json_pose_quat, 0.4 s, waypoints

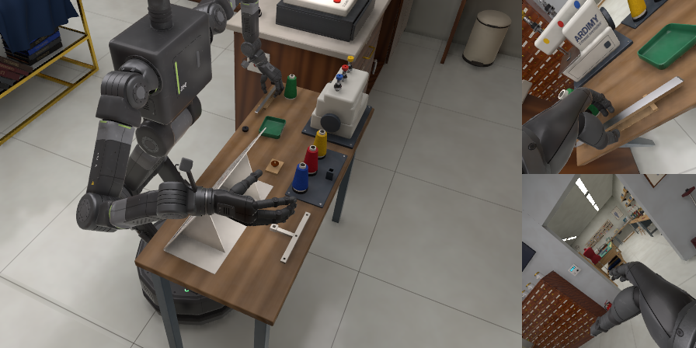R 500 -351 488, 46 88 -7, 89 -46 7, 96, tips 15 -12 123, 21 106 124, 4 106 125, -13 107 122, -28 104 102. L 104 567 32, 0 1 -100, -100 -1 0, 34, tips 15 -22 124, 24 -71 126, 6 -72 125, -10 -40 66, -21 -39 60. Base. Camera 748 -1006 1240, -28 64 -71, 91 42 3
{"right": {"position": [0.500, -0.351, 0.488], "rotation": [0.333, -0.614, -0.399, -0.594], "gripper": 0.096, "thumb": [0.015, -0.012, 0.123], "index": [0.021, 0.106, 0.124], "middle": [0.004, 0.106, 0.125], "ring": [-0.013, 0.107, 0.122], "little": [-0.028, 0.104, 0.102]}, "left": {"position": [0.104, 0.567, 0.032], "rotation": [0.004, -0.712, 0.702, 0.003], "gripper": 0.034, "thumb": [0.015, -0.022, 0.124], "index": [0.024, -0.071, 0.126], "middle": [0.006, -0.072, 0.125], "ring": [-0.010, -0.040, 0.066], "little": [-0.021, -0.039, 0.060]}, "base": [0.000, 0.000, 0.000]}

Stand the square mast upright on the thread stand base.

{"right": {"rotation": [0.333, -0.615, -0.399, -0.594]}, "left": {"position": [0.104, 0.567, 0.025], "rotation": [0.004, -0.712, 0.702, 0.004], "gripper": 0.031, "thumb": [0.015, -0.024, 0.124], "index": [0.024, -0.068, 0.126], "middle": [0.006, -0.070, 0.125], "ring": [-0.010, -0.040, 0.065]}}
